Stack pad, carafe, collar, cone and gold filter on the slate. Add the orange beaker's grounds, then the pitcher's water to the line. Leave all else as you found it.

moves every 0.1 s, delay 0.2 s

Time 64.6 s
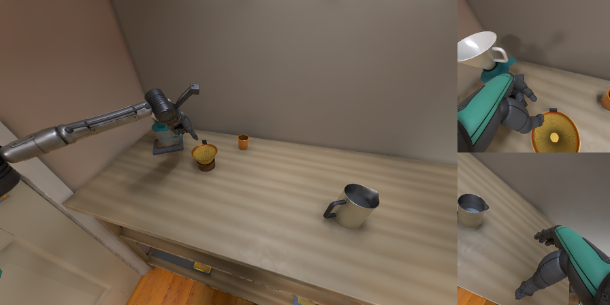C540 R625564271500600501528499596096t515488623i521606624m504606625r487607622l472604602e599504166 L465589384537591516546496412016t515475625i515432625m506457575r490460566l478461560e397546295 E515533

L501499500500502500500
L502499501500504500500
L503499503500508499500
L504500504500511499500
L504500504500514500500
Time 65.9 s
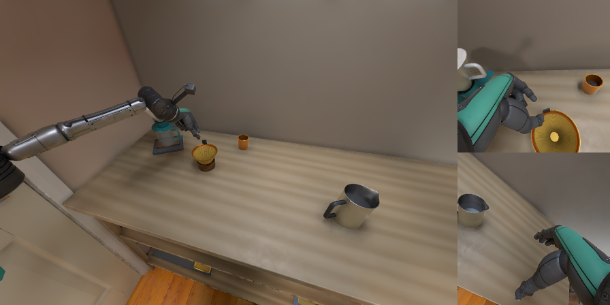C540 R625564271500600501528499596096t515488623i521606624m504606625r487607622l472604602e599504166 L469589386541591501512496401016t515475625i515432625m506457575r490460566l478461560e397546296 E515533

L500499499500498500500
L499499498500496500500
L497499497500492500500
L496500496500489500500
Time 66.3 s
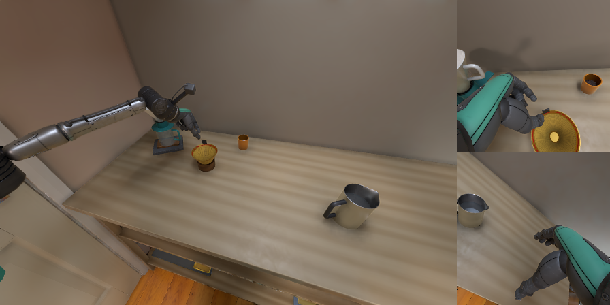C540 R625564271500600501528499596096t515488623i521606624m504606625r487607622l472604602e599504166 L469589386541591501512496401016t515475625i515432625m506457575r490460566l478461560e397546296 E515533

L495500495500485500500
L494500495500483500500
L494499495500484500500
L495499496500487500500e500498500
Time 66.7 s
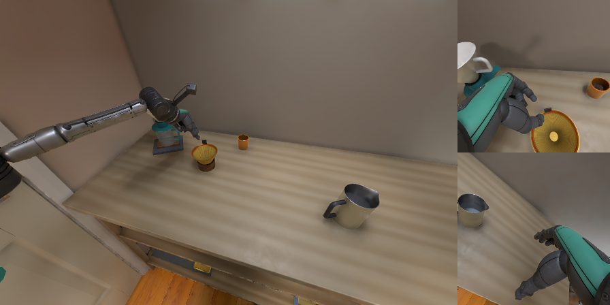C540 R625564271500600501528499596096t515488623i521606624m504606625r487607622l472604602e599504166 L467589385540591507526496404016t515475625i515432625m506457575r490460566l478461560e396546295 E515533

L497500497500491500500e500495501
L498500498500494500500
hold
L500499500500499500500
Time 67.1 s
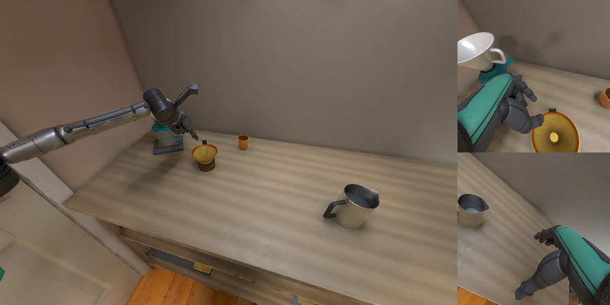C540 R625564271500600501528499596096t515488623i521606624m504606625r487607622l472604602e599504166 L465589384539591515544496410016t515475625i515432625m506457575r490460566l478461560e396546295 E515533

L500499500
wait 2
L501502500t500499500i499501500
L502505501
L504510501
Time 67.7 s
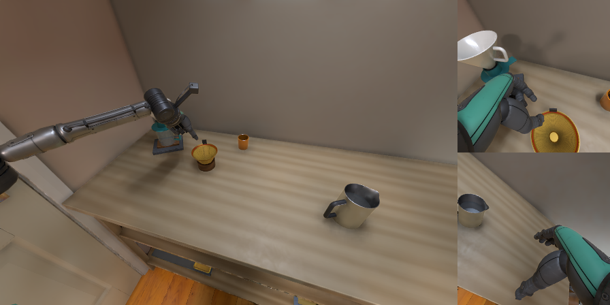C540 R625564271500600501528499596096t515488623i521606624m504606625r487607622l472604602e599504166 L465589384538591515547495412016t515475625i515432625m506457575r490460566l478461560e396545295 E515533

L506514502
L507517502
L507516503t500496500i500503500
L505512502t500494500i501505500
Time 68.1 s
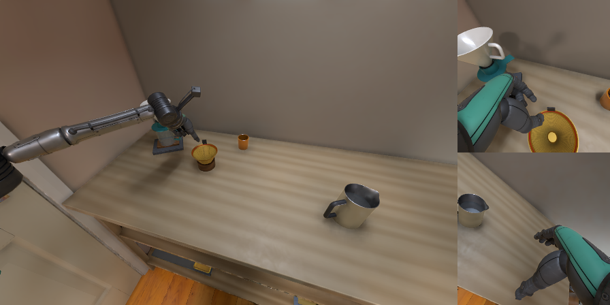C540 R625564271500600501528499596096t515488623i521606624m504606625r487607622l472604602e599504166 L466593384538591515546495412014t515474625i515433625m506457575r490460566l478461560e397546296 E515533

L503508501i501505500
L501504500t500496499i500504499m500500499
Lt500499500i500502500
L500500500t500497499i500503499
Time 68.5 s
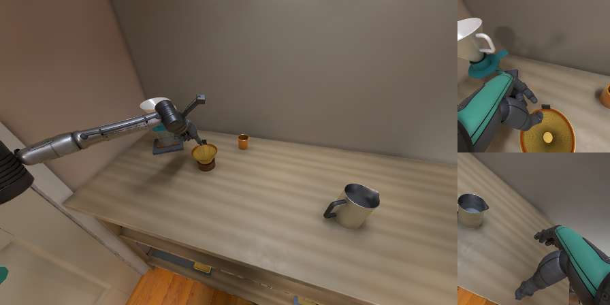C540 R625564271500600501528499596096t515488623i521606624m504606625r487607622l472604602e599504166 L469598385538591515546495412007t515469625i516437625m506457575r490460566l478461560e399548297 E515533

Lt500499500i500500501
Lt500496500i500503500m500500501
Li500503501
Lt500496500i501505500
Lt500496500i501505500
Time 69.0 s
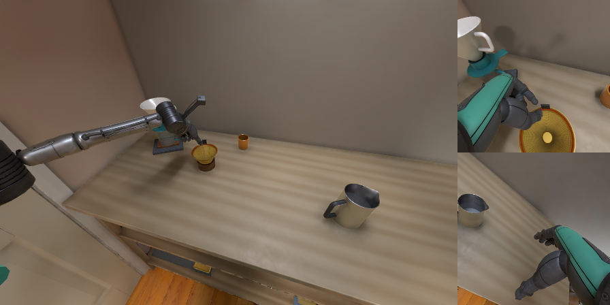C540 R625564271500600501528499596096t515488623i521606624m504606625r487607622l472604602e599504166 L469598385538591515547495412001t515465624i516441625m506457574r490460566l478461560e399549297 E515533

Lt500496500i501506499
Lt500496500i501505499
Lt500496500i500503500
Lt500497499i500503499m500500499
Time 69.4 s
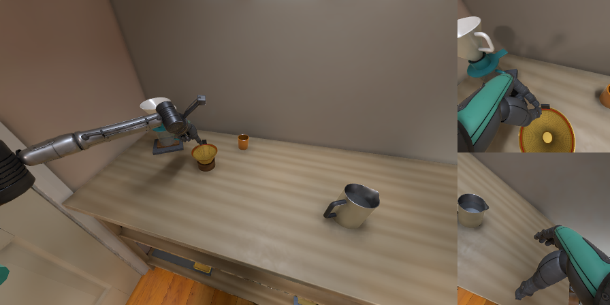C540 R625564271500600501528499596096t515488623i521606624m504606625r487607622l472604602e599504166 L469598385538591515547495412000t515461624i517447625m506457575r490460566l478461560e399549297 E515533

Lt500492497i501509497m500500497r500499498l501499498
Lt500494498i501507498r500500497l501499497
Lt500495499i501505499m500500497r500500497
Lm500500497r500500497l500500498
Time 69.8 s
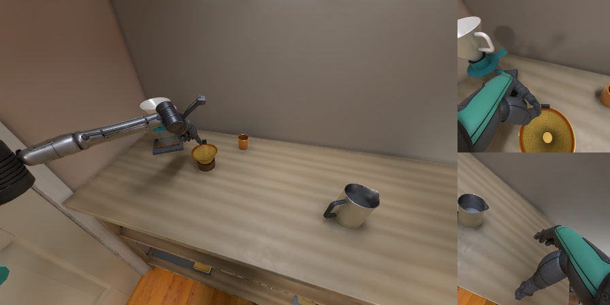C540 R625564271500600501528499596096t515488623i521606624m504606625r487607622l472604602e599504166 L469598385538591515547495412000t515459624i517448625m506457573r490460565l479461558e399549297 E515533

Li501505498m500500497l500500498
L500497500m500499498r500499498
L500494500
L500488500
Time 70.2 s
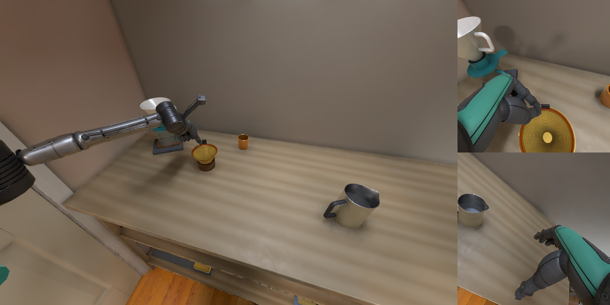C540 R625564271500600501528499596096t515488623i521606624m504606625r487607622l472604602e599504166 L469598385538591515547495412000t515460625i517449626m506457569r490460561l479460555e399549297 E515533

L500483500
L498475501500499500500t501496498
L495468503i501504499
L489462506500497500500
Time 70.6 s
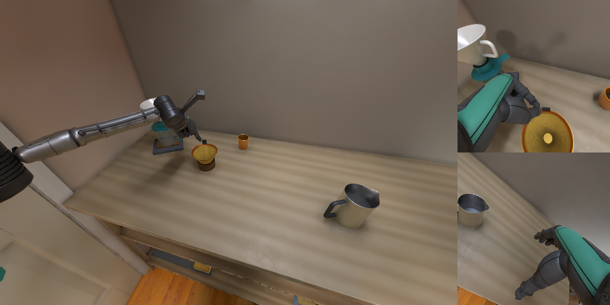C540 R625564271500600501528499596096t515488623i521606624m504606625r487607622l472604602e599504166 L469593385538591515547495412000t515459625i517448625m506456568r490459561l479460555e399547297 E515533

L483460509500495500500
L477459513500493500500
L472458516500492501500e502485502
L469458518500491501500
